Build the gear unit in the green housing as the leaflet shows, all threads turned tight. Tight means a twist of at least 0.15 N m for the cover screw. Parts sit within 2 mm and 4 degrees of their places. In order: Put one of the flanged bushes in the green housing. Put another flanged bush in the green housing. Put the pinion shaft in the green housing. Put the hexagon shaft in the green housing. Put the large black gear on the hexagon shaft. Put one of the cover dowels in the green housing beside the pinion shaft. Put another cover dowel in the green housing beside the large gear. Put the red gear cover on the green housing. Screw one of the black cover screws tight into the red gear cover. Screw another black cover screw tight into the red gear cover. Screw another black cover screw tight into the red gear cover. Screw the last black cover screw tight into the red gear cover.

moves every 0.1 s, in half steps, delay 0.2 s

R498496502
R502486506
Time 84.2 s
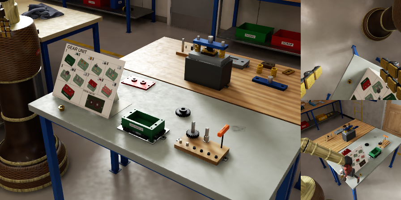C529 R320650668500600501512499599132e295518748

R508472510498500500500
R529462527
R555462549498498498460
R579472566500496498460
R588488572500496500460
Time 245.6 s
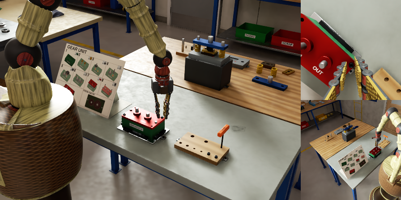C529 R515714605500600500596500528019e463555584

R498496500500374500500
R496498500500374500500
R498496500498374498500
R498496500498374498500
R498496500500374500500
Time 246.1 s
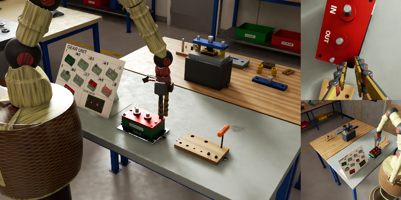C529 R515714606499600500519500598019e463555583

R496496498500374500500
R498496498500374500500
R496496500498374498500
R498498502498374498500
R496498502500374500500
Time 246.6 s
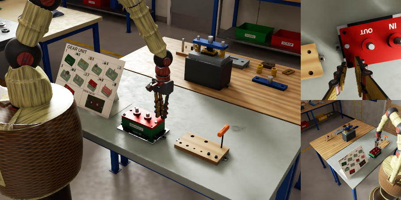C529 R515714605499600500422499562019e463555583

R498496500500374500500
R498496498500374500500
R496496498498374498500
R496498500500374498500
R496498502500374500481
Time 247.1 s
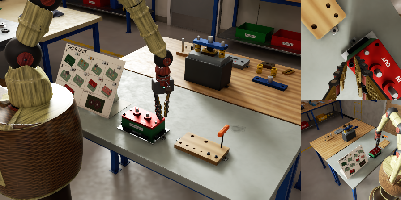C529 R515714606500600500409500459019e463555583

R498498500500374500500
R498498500498382498500
R496498500500422498500
R496496500500468500500
hold
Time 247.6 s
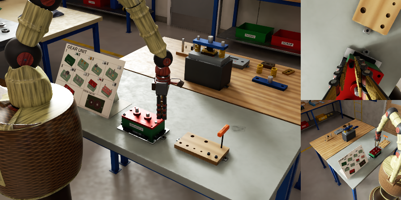C529 R515714606500600500493500400019e463555584

hold
hold
hold
R498496500500548500500
R498496500502596500500
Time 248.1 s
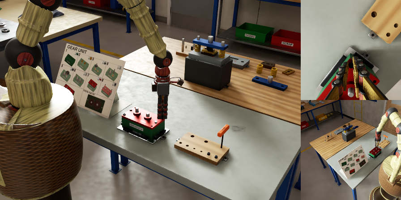C529 R515714605500600500507500400011e463556584

R498496500502624500500
R498496500502626500500
R498494500500626500500
R496494500500626500500
R496496500500626500500
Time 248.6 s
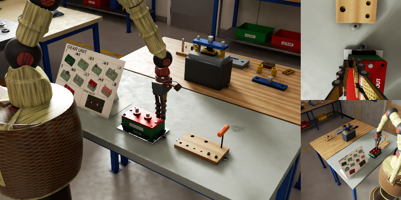C529 R515714605500600500438500422010e463556584

R496496500502626500500
R496496500502626500500
R496496500502626500500
R496496500502626500500
R496496500502626500500
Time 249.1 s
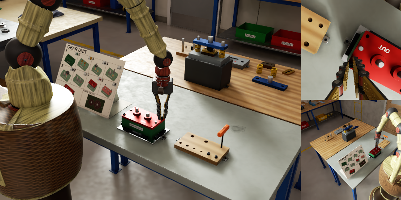C529 R515714605500600499402500519010e463556584

R496496500502626500500
R496496502502626500500
R496496502502626500500
R496496502502626500500
R496496502500626500500
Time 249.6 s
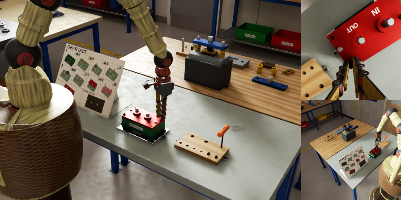C529 R515714605500600500472500596010e463556584

R496496502500626500500
R496496502502626500500
R496494502502626498500
R496496502502628498500
R496496504502628500500
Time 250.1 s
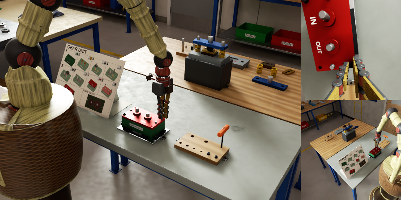C529 R515714605499600500572501569010e463556584

R498496504502626500500
R498496502502626500510
R498496502502626500500
R498494502502618500500
R498496502500578500500
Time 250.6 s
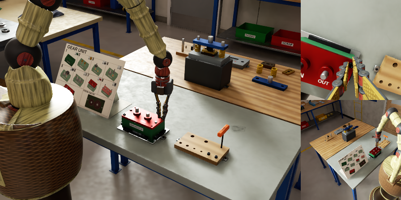C529 R515714605500600500594500467009e463556584

R498498500500532500500
hold
R496496498
hold
hold
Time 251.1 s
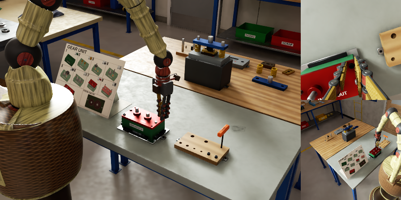C529 R515714606500600500562500422019e463556584

hold
R498494500500452498500
R498492500500404498500
R496492500500376500500
R496494498498374500500
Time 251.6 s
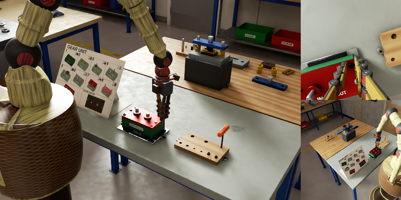C529 R515714606500600500570500428019e463555584

R498496498498374500500
R498496500500374500500
R498496500500374500500
R498496498500374500500
R496498498500374500500
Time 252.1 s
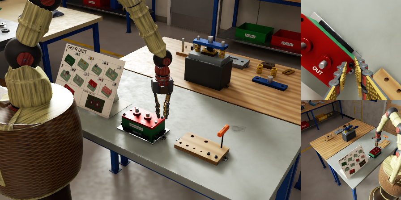C529 R515714606500600500596500528019e463555584

R498498500500374500500
R498496500500374498500
R498496500500374498500
R496496500498374500500
R498496500498374500500
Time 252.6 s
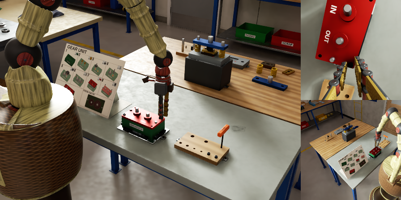C529 R515714605500600500519500598019e463555583

R498496500498374500500
R496498500500374500500
R496498500500374500500
R498496500500374498500
R498496500500374498500
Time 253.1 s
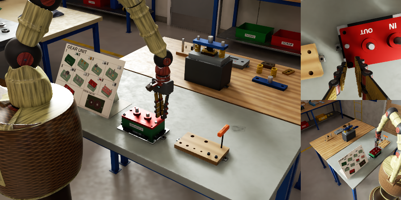C529 R515714606499600500422500562019e463555584

R496496500500374500500
R496496500498374500500
R498496500498374498500
R498498500500374498500
R496500500500374500481
